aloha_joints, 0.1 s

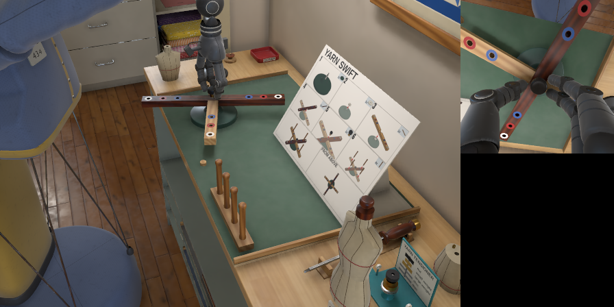R joints 118 6 -111 114 -63 19 76, 584 139 114, -1 0 -100, -52 86 0, 38, tips 0 -31 177, 15 29 178, -15 29 178. Torso joints 584. Camera 760 -1192 862, -8 80 -60, 100 8 -2
[2.061, 0.102, -1.935, 1.989, -1.098, 0.329, 1.332, 0.25, 0.000, -0.031, 0.177, 0.015, 0.029, 0.178, -0.015, 0.029, 0.178, 0.584]

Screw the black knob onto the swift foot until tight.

[2.093, 0.091, -1.972, 1.994, -1.046, 0.339, 0.923, 0.25, 0.000, -0.031, 0.177, 0.015, 0.029, 0.178, -0.015, 0.029, 0.178, 0.585]
